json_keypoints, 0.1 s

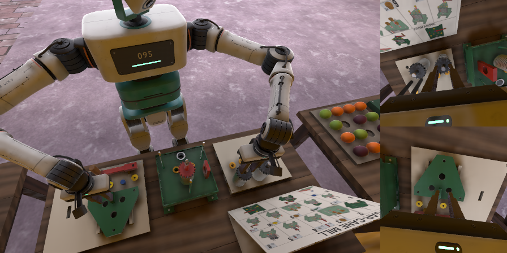R 436 -283 73, 0 0 -100, -10 -100 0, 28. L 534 258 138, 0 0 -100, -18 -98 0, 33. Base. Camera 688 -46 760, -54 22 -81, 35 94 2
{"right": {"points": [435.6, -283.5, 193.0, 437.9, -259.2, 73.1, 433.2, -307.2, 73.0]}, "left": {"points": [534.7, 258.0, 258.2, 529.7, 231.8, 138.3, 539.0, 283.5, 138.1]}, "base": [0.0, 0.0, 0.000]}

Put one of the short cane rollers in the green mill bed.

{"right": {"points": [435.5, -283.6, 193.0, 437.9, -259.3, 73.1, 433.2, -307.2, 73.0]}, "left": {"points": [534.4, 257.9, 245.6, 529.7, 231.7, 125.6, 538.9, 283.4, 125.5]}, "base": [-0.3, 0.0, 0.000]}
